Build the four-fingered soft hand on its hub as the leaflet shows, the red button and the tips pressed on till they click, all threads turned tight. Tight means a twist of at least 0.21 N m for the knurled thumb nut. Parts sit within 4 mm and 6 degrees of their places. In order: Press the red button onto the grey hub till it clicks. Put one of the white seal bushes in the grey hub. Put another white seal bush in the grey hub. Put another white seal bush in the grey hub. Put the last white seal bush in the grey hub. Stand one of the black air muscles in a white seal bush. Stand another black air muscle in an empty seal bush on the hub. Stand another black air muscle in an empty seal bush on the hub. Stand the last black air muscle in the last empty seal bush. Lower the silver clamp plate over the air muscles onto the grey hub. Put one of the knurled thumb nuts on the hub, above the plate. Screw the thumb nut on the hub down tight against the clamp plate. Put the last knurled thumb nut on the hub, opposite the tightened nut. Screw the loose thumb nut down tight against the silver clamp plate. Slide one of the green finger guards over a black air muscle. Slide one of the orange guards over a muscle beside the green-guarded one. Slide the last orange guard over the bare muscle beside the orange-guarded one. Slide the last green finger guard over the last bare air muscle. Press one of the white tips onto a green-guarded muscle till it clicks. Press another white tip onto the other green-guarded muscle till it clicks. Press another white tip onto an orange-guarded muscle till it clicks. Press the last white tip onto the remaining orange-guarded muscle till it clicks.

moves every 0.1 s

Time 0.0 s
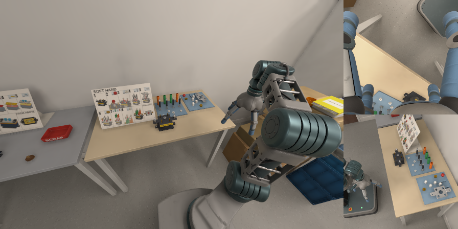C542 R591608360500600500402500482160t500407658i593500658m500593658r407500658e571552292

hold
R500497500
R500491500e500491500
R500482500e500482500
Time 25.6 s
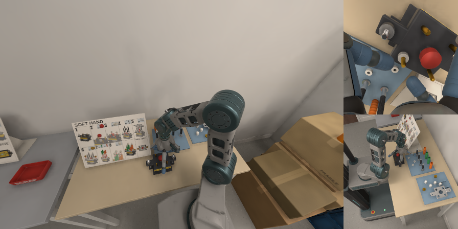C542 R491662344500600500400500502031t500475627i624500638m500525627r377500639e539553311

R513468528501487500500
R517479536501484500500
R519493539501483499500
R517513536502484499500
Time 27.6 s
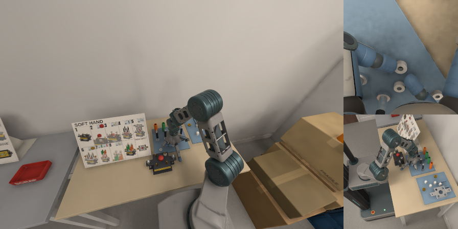C542 R503687369499600503408500462020t500480627i624500638m500520627r376500639e530564333

Rt500505500m500495500
Rt500505500m500495500
Rt500505500m500495500
R500501500t500503500m500498500
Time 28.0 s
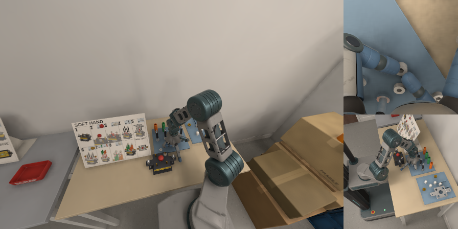C542 R503688369499600503408500462011t500486628i624500638m500515628r376500638e530565333

Rt500501498i499500501m500498497
Rt500502496i496500504m500496495r504500503
Rt500502497i493500506r507500506
R500500500i493500506
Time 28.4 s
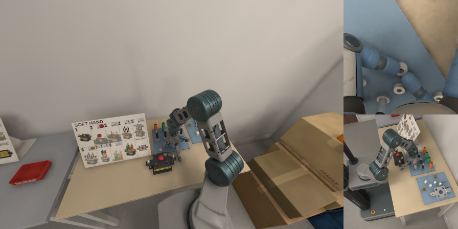C542 R503688369499600503408500462011t500485627i624500639m500515627r377500639e530565333

R500494500i493500506m500496497r507500506
R500486500i493500506
R500471500i493500505r507500505
R500458499i493500505r507500505
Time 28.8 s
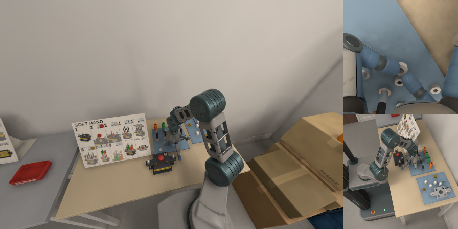C542 R503681369499600503407500462011t500486627i616500645m500515627r384500645e533562329

R499449496500499500500i493500505r507500505
R498446491i493500505r507500505
R496447483499499500500i493500505r507500505
R494453474499498500500
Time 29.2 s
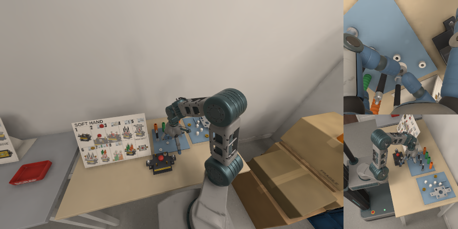C542 R502662366498600504408500461010t500486627i609500650m500515627r392500650e542554316

R491470462499497499500
R489489451499496499500i500500499r498500499
R487506447499496499500i502500499r496500497
R488516448499496500500i501500499
